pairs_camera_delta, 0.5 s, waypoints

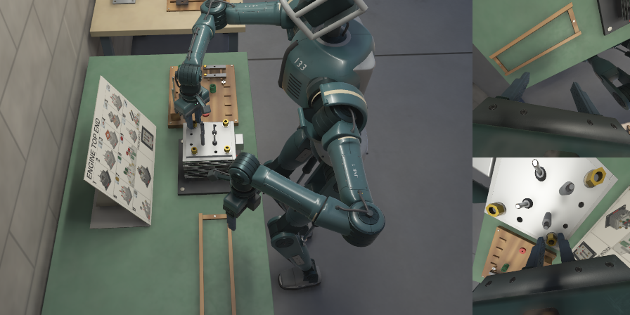R -139 -116 1663, 0 62 79, -67 58 -46, 26. L 17 153 1369, -1 61 79, 61 -62 49, 82. Base. Camera 1382, 1 -62 -79

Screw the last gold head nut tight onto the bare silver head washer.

R: position x=+0 y=+0 z=+0 rotation rx=+0.1 ry=-14.2 rz=-18.0 grip=-16 | L: position x=+0 y=+0 z=+0
